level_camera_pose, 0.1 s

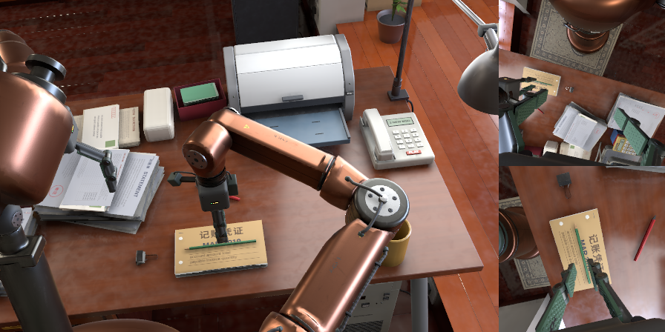R -134 979 726, 0 100 -1, -12 1 99, 28. L -375 709 623, 0 100 0, -100 0 -9, 138. Camera 1810, -5 73 69, 100 7 0
R466745432500600499488501599028 L406677406500600500400500491138

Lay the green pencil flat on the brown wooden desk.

R466746432500600500491500600028
